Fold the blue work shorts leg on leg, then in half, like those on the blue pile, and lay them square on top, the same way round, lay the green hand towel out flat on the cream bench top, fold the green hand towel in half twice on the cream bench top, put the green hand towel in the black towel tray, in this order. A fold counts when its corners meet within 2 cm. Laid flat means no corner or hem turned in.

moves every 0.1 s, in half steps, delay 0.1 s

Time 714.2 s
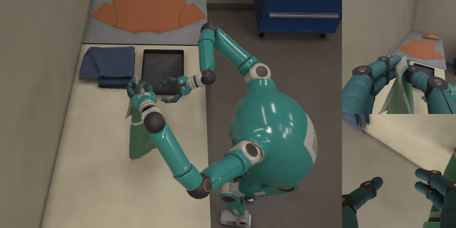C554 R491854533412547500527551418050t500466646i512533647m488533646e549826608 L468771478467521592594500534000t500508646i512495647m488494648e526816395

hold
hold
hold
hold
hold
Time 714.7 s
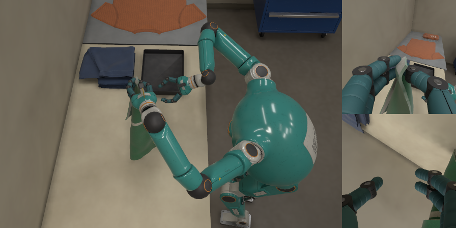C554 R491854533412547500527551418050t500466646i512533647m488533646e549826608 L468771478467521592594500534000t500508646i512495647m488494648e526816395

hold
hold
hold
hold
hold
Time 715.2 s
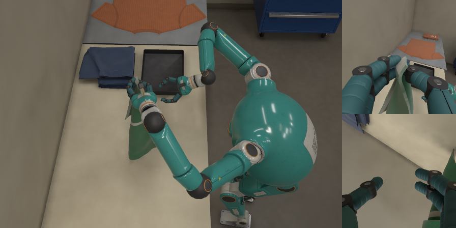C554 R491854533412547500527551418050t500466646i512533647m488533646e549826608 L468771478467521592594500534000t500508646i512495647m488494648e526816395

hold
hold
hold
hold
hold
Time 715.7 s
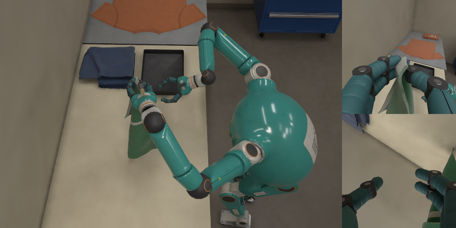C554 R491854533412547500527551418050t500466646i512533647m488533646e549826608 L468771478467521592594500534000t500508646i512495647m488494648e526816395

hold
hold
hold
hold
hold
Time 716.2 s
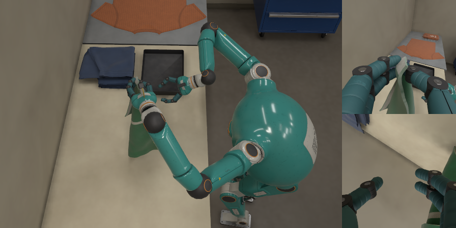C554 R491854533412547500527551418050t500466646i512533647m488533646e549826608 L468771478467521592594500534000t500508646i512495647m488494648e526816395

hold
hold
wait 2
R500498500499498497500 L502500501501502498500
R497496501499494497500 L504498500501504498500
R497494503498492495500 L506498501500506500500
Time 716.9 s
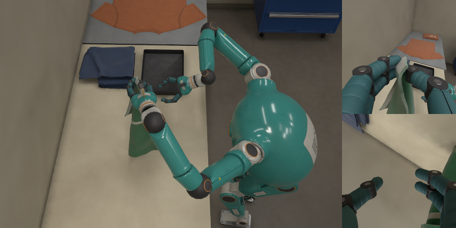C554 R491853533412548499528550418050t500466646i512533647m488533646e550826608 L468771478468521592594500533000t500508646i512495647m488494648e526816395

R497492503499488493500 L510498502500506500500
R495490502500484491500 L513498501500508500500
R493488501498482490500 L513498499498510499500
R493488501498482490500e526496525 L513498501498510499500
R494490504498480490500 L513496501500510500500
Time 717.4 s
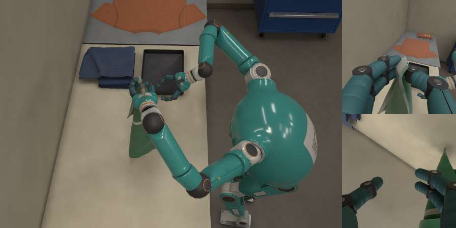C554 R490851533416553488541547422050t500466646i512533647m488533646e554826613 L471771478474521594596499527000t500508646i512495647m488494648e525816396

R493488501498480490500 L513498501500512500500
R493488501498482490500 L513498501500512500500
R493488501498482490500 L513498499498510499500
R493488501498480490500 L513496499498510499500
R495486502498480490500 L514496502500510500500
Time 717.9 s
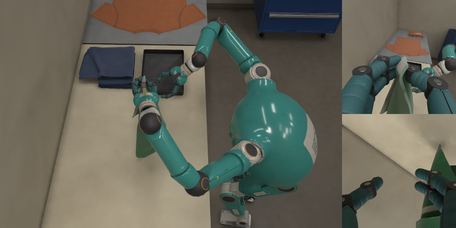C554 R488848534425561473559541430050t500466646i512533647m488533646e559826618 L475770479484522596599499517000t500508646i512495647m488494648e524816397

R495486502498482490500 L513498501500510500500e490506508
R493488501498482490500 L513500501498512499500
R493488501498480490500 L511500500498512499500
R495488502498480490500 L513498501500510500500
R496488500498482490500 L513498501500510500500
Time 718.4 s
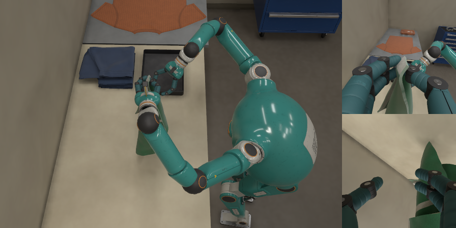C554 R487845534438566459574533442050t500466646i512533647m488533646e560828619 L479770479494523597600500506000t500508646i512495647m488494648e521816400

R496488500498482490500 L513498501500510500500
R495490502498482490500 L513500501498510499500
R497490503495482491500 L513500501498510499500e488504512
R497490501495482491500 L513500501500510500500e485506513
R496488500494482493500 L511500500500510500500e489504510
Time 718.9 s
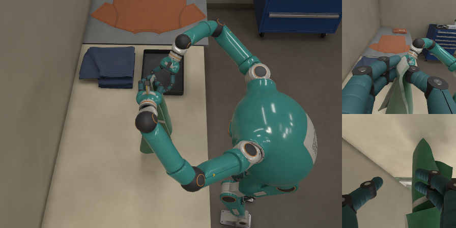C554 R486841534453570447586525456050t500466646i512533647m488533646e558829618 L483769479503524597600499497000t500508646i512495647m488494648e519816402

R496488498492482494500 L512498499499510502500e491502511
R496488498491482496500 L513500501499512502500e490502513
R496490498491480496500 L512502503498510499500e490504513
R495488496492480494500 L513498501498510499500e492502514
R497490492492482494500 L513498501500510500500e490502513
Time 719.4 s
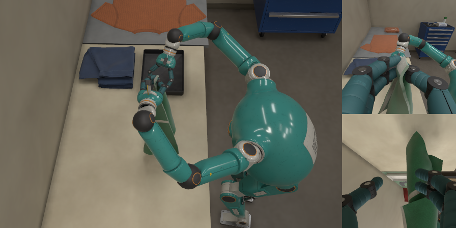C554 R485838533467568434594517471050t500466646i512533647m488533646e554833616 L486770480512525596599500487000t500508646i512495647m488495648e517817405

R497490492492482494500 L513500501500510500500e490504513
R497490492492482494500 L513500501498510499500e492502514
R497488492491482496500 L513500501498510499500
R497488492491482496500 L513498501500510500500
R496490489490482493500 L511500500500510500500
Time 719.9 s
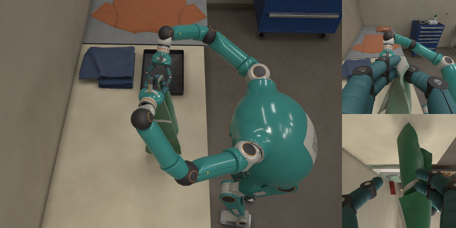C554 R485835531482564426598511485050t500466646i512533647m488533646e549835611 L490770480521525594598500479000t500508646i512495647m488495648e514818408

R496490489490482493500 L511500500500510500500
R497490488492482494500 L513500501500510500500
R497488488492482494500 L513498501499512502500
R498488486491482496500 L513498501497512501500e490500522
R498490486491482496500 L512500503498510499500e489504519
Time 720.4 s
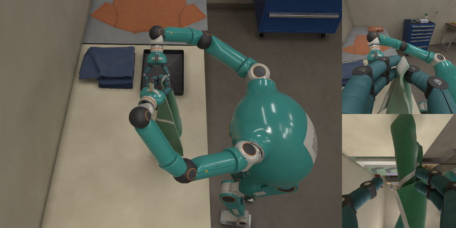C554 R485832528499558419600505502050t500466646i512533647m488533646e542837603 L493770480529526592595500470000t500508646i512495647m488495648e513817411

R498488486492482494500 L510502502500510500500e492504512
R496488485492482494500 L511500500500510500500
R497490488493484497500 L511498500498508499500
R498494490493486497500 L508500501498506499500
R500494491495490498500 L507500503500506500500
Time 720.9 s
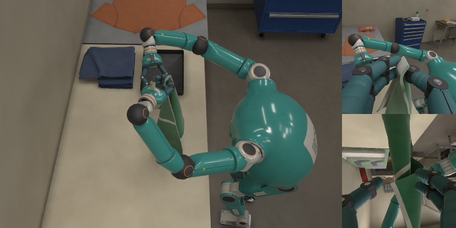C554 R484829524518550415598501521050t500466646i512533647m488533646e536836593 L497769480539527588592499460000t500508646i512495647m488495648e511817415

R499496493497492497500
L503500499500502500500
hold
hold
hold
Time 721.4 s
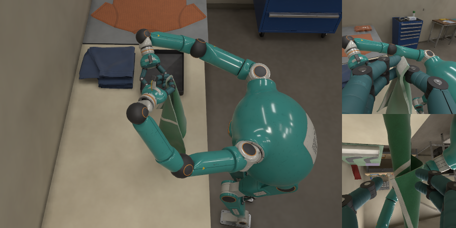C554 R484827523524547415596499527050t500466646i512533647m488533646e534835588 L498770480541527587590499457000t500508646i512495647m488495648e511817416

R500500500
hold
hold
hold
hold
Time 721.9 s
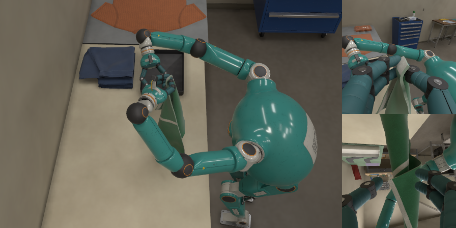C554 R484827523524547415596499527050t500466646i512533647m488533646e534835588 L498770481541527587590499457000t500508646i512495647m488495648e511817416

hold
hold
hold
hold
hold
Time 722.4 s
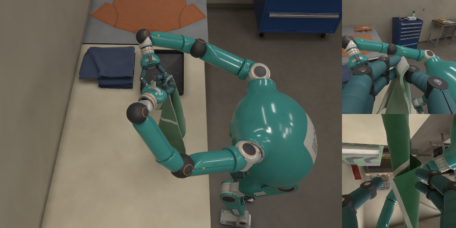C554 R484827523524547415596499527050t500466646i512533647m488533646e534835588 L498770481541527587590499457000t500508646i512495647m488495648e511817416

hold
hold
hold
hold
hold
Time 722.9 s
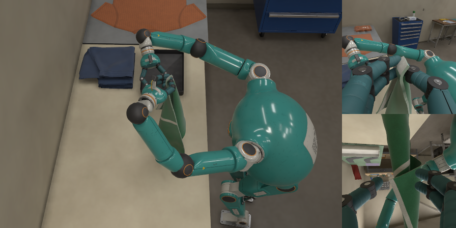C554 R484827523524547415596499527050t500466646i512533647m488533646e534835588 L498770481541527587590499457000t500508646i512495647m488495648e511817416

hold
hold
hold
hold
hold
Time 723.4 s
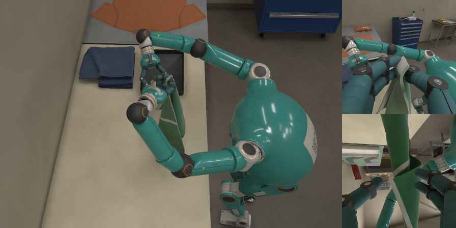C554 R484827523524547415596499527050t500466646i512533647m488533646e534835588 L498770481541527587590499457000t500508646i512495647m488495648e511817416

hold
hold
hold
R501500503 L501500503
R507500508500502500500 L505500509500502500500 B502501503
R515500516 L509500515500504500500 B505503507
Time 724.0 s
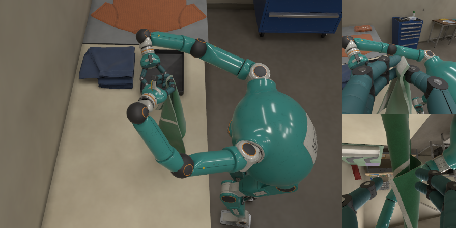C554 R484827523524547415596499527050t500466646i512533647m488533646e534835588 L498770481541527587590499457000t500508646i512495647m488495648e511817416

R518500523500504500500 L511500520500504500500 B507504510
R523500528500506500500 L513500524500504500500 B509505513
R531500534500506500500 L521500531500506500500 B511506515
R534500537500506500500 L524500535500508500500 B512507517
R533500539500506500500 L522500534500508500500 B512507518
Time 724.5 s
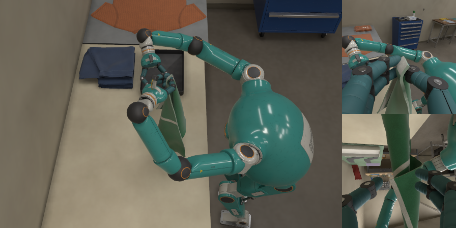C554 R485827523523547415596500526050t500466646i512533647m488533646e531838596 L498770481542528587590500457000t500508646i512495647m488495648e508818413

R534500537500506500500 L523500532501506498500 B512507517
R533500535500506500500 L523500532500506500500 B511507516
R527500532500506500500 L518500528500506500500 B510506514
R522500525 L516498523500506500500 B508505512
R516500518498502499500 L511500518 B506503509
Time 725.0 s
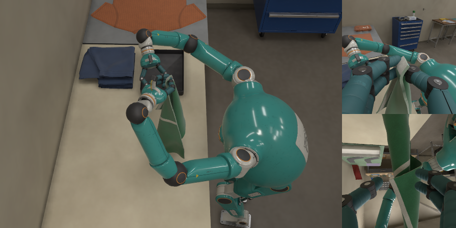C554 R484828523523548415596500526050t500466646i512533647m488533646e525841602 L498770480542527587590499457000t500508646i512495647m488495648e504818408

R510498511 L507500510 B503502505
hold
L502498501
hold
L500500500
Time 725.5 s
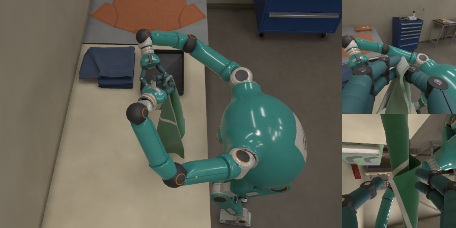C554 R484827522524547415596500527050t500466646i512533647m488533646e524842603 L498770480541527587590499457000t500508646i512495647m488495648e503818407

hold
hold
hold
hold
hold
hold
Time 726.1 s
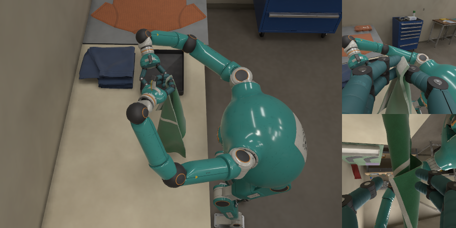C554 R484827523524547415596500527050t500466646i512533647m488533646e524842603 L498770481541527587590499457000t500508646i512495647m488495648e503818406

hold
hold
hold
hold
hold
hold
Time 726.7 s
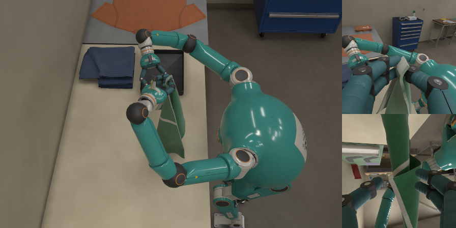C554 R484827523524547415596500527050t500466646i512533647m488533646e524842603 L498770480541527587590499457000t500508646i512495647m488495648e503818406

hold
hold
hold
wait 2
R497500497500498500500
R493498490498496499500
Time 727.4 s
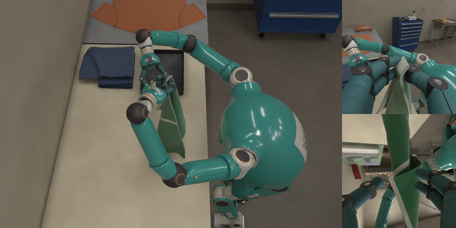C554 R484827523524547415596500527050t500466646i512533647m488533646e524842603 L498770480541527587590499457000t500508646i512495647m488495648e503818406

R490498484498492499500
R487496481498490499500
R486496474498488499500
R487496470498486499500
R490496469496486498500
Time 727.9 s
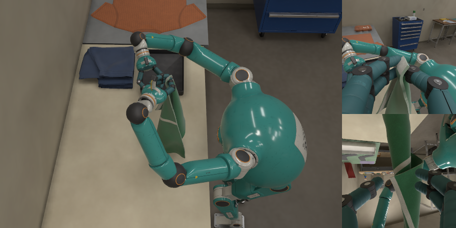C554 R482827519530545416594500534050t500466646i512533647m488533646e519841595 L498770481541528587590499457000t500508646i512495647m488495648e503818407

R492496470496486498500
R492498470498486499500
R494498469498486499500
R496498470496486498500
R498498471496486500500
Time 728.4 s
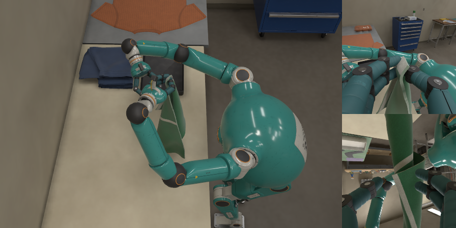C554 R479826510543543421588499548050t500466646i512533647m488533646e512839582 L498770480541528587590499457000t500508646i512495647m488495648e503818407

R499498469496486498500
R500500467498486499500
R503500464498486499500
R508500464496486498500
R514500465496486498500
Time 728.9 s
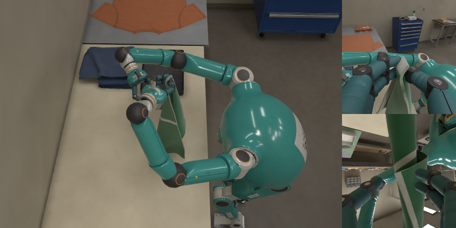C554 R479825502553540426581500558050t500466646i512533647m488533646e509837569 L498770480541528587590499457000t500508646i512495647m488495648e503818407

R517500468499486497500
R521500477499488497500
R525500483498490499500
R528500491
R528500495
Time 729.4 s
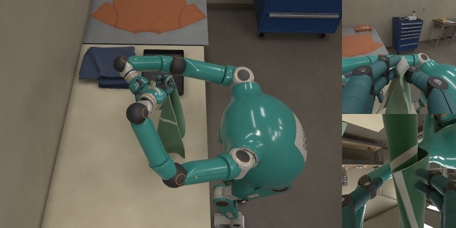C554 R485825493564538433573500569050t500466646i512533647m488533646e507838562 L498770480541527587590499457000t500508646i512495647m488495648e503818406

R524500500
R518500499
hold
hold
hold
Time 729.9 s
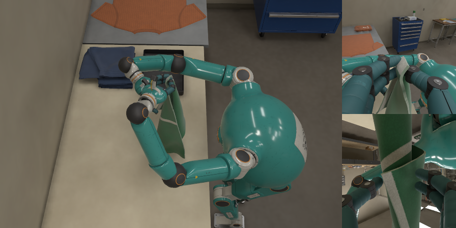C554 R490825493564538433572500569050t500466646i512533647m488533646e508841567 L498770480541527587590499457000t500508646i512495647m488495648e503818406

hold
R503500499t500505500i500495500m500495500
R503500497
R503502497t500505500i500495500
R502502496t500505500i500495500m500495500
R502502496t500505500i500495500m500495500
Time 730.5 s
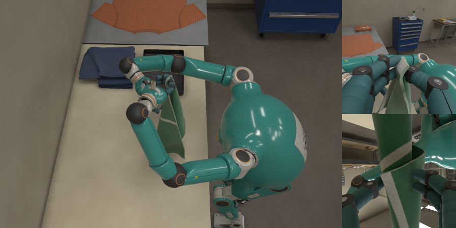C554 R491826492564537433572500569041t500470646i512528647m488528646e508841567 L498770480541527587590499457000t500508646i512495647m488495648e503818406

R503502497t500505500i500495500
Rt500505500i500495500m500495500
Rt500505500i500495500m500495500
Rt500505500i500495500
Rt500505500i500495500m500495500
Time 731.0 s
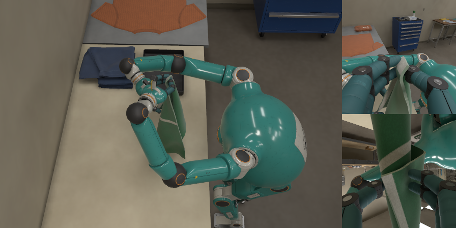C554 R491826492564537433572500569026t500478646i512521647m488522646e507841567 L498770480541527587590499457000t500508646i512495647m488495648e503818406

Rt500505500i500495500m500496500
Rt500505500i500495500m500495500
Rt500505500i500495500m500495500
Rt500505500i500495500m500495500
Rt500505500i500495500m500495500
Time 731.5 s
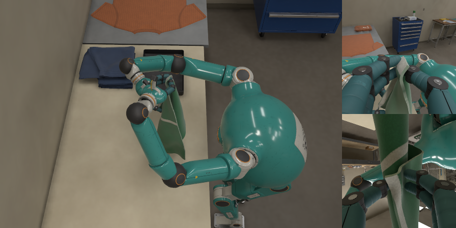C554 R491826492564537433572500569013t500485646i512515647m488515646e507841567 L498770480541527587590499457000t500508646i512495647m488495648e503818406

Rt500505500i500495500m500495500
Rt500505500i500495500m500495500
Rt500505500i500494500m500495500
Rt500506500i500494500m500494500
Rt500507499i500493499m500494499
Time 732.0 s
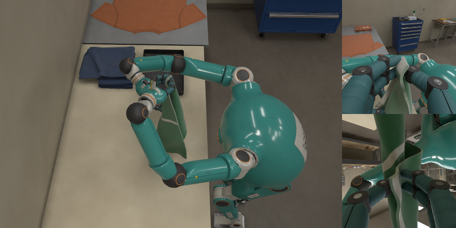C554 R491826492564537433572500569004t500490646i512510648m488511647e507841567 L498770480541527587590499457000t500508646i512495647m488495648e503818406

Rt500502499i500491499m500493499
Ri500490498m500492498
Ri500495498m500491499
Rm500491499
Rt500510496i500492496m500494497
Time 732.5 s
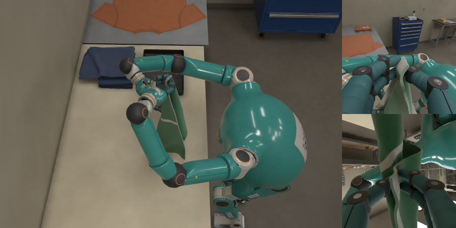C554 R491826492564537433572500569003t500487648i512507649m488507649e507841567 L498770480541527587590499457000t500508646i512495647m488495648e503818406

Rt500515494i500487495m500491495
Rt500520491i500484493m500489493
hold
hold
hold
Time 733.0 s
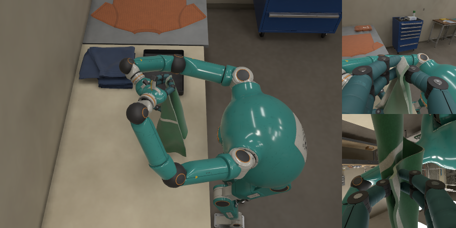C554 R491826492564537433572500569001t500489647i512507648m488507648e507841567 L498770480541527587590499457000t500508646i512495647m488495648e503818406

hold
hold
hold
hold
hold
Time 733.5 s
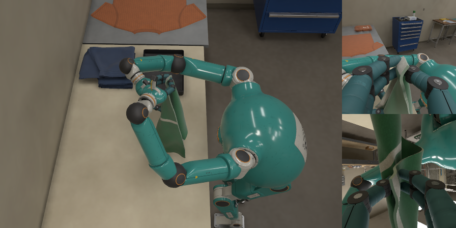C554 R491826492564537433572500569001t500489647i512507648m488507648e507841567 L498770480541527587590499457000t500508646i512495647m488495648e503818406

hold
hold
hold
hold
hold
